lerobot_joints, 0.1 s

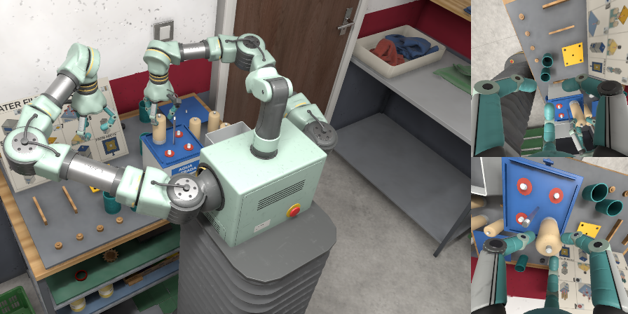R joints 106 6 -98 79 -106 104 147, 512 35 1077, -1 0 -100, 31 95 0, 49, tips 0 -35 147, 25 15 145, -23 23 145. L joints 108 52 -83 106 -124 135 21, 451 282 1158, 0 0 -100, 97 26 0, 43, tips 0 30 132, 26 -15 132, -26 -15 132. Torso joints 406. Base. Camera -574 600 2065, 56 -47 -68, -56 -82 11
{"right_j1.pos": 105.6, "right_j2.pos": 5.6, "right_j3.pos": -98.2, "right_j4.pos": 79.4, "right_j5.pos": -106.2, "right_j6.pos": 104.3, "right_j7.pos": 147.1, "right_grip.pos": 34, "right_thumb_x.pos": 0.0, "right_thumb_y.pos": -35.0, "right_thumb_z.pos": 146.7, "right_index_x.pos": 25.2, "right_index_y.pos": 14.6, "right_index_z.pos": 145.0, "right_middle_x.pos": -23.2, "right_middle_y.pos": 23.0, "right_middle_z.pos": 145.5, "left_j1.pos": 107.7, "left_j2.pos": 52.0, "left_j3.pos": -83.4, "left_j4.pos": 105.5, "left_j5.pos": -124.0, "left_j6.pos": 135.2, "left_j7.pos": 21.3, "left_grip.pos": 31, "left_thumb_x.pos": 0.0, "left_thumb_y.pos": 29.7, "left_thumb_z.pos": 132.3, "left_index_x.pos": 25.8, "left_index_y.pos": -14.8, "left_index_z.pos": 132.3, "left_middle_x.pos": -25.7, "left_middle_y.pos": -14.8, "left_middle_z.pos": 132.0, "t1.pos": 406.0, "forward.pos": 0.0, "left.pos": 0.0, "turn_left.pos": 0.0}

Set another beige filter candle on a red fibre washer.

{"right_j1.pos": 109.0, "right_j2.pos": 6.8, "right_j3.pos": -98.3, "right_j4.pos": 77.7, "right_j5.pos": -104.3, "right_j6.pos": 107.2, "right_j7.pos": 141.8, "right_grip.pos": 38, "right_thumb_x.pos": 0.0, "right_thumb_y.pos": -35.4, "right_thumb_z.pos": 146.7, "right_index_x.pos": 29.2, "right_index_y.pos": 17.6, "right_index_z.pos": 146.1, "right_middle_x.pos": -29.1, "right_middle_y.pos": 21.0, "right_middle_z.pos": 146.5, "left_j1.pos": 107.7, "left_j2.pos": 52.0, "left_j3.pos": -83.4, "left_j4.pos": 105.6, "left_j5.pos": -123.9, "left_j6.pos": 135.2, "left_j7.pos": 21.3, "left_grip.pos": 31, "left_thumb_x.pos": 0.0, "left_thumb_y.pos": 29.7, "left_thumb_z.pos": 132.3, "left_index_x.pos": 25.5, "left_index_y.pos": -15.0, "left_index_z.pos": 132.1, "left_middle_x.pos": -25.8, "left_middle_y.pos": -14.8, "left_middle_z.pos": 131.9, "t1.pos": 406.1, "forward.pos": 0.0, "left.pos": 0.0, "turn_left.pos": 0.0}
